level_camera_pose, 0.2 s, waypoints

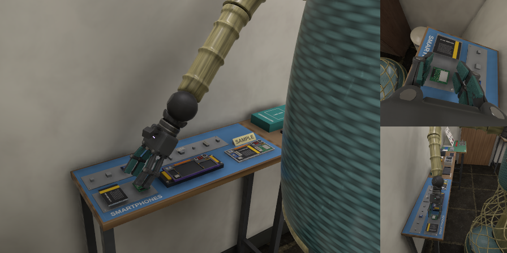R -133 581 826, -52 78 -34, -55 -1 83, 55. Camera 636, 1 46 89, 100 -2 0
R467645457448578466445499583055

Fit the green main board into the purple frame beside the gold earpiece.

R467646457
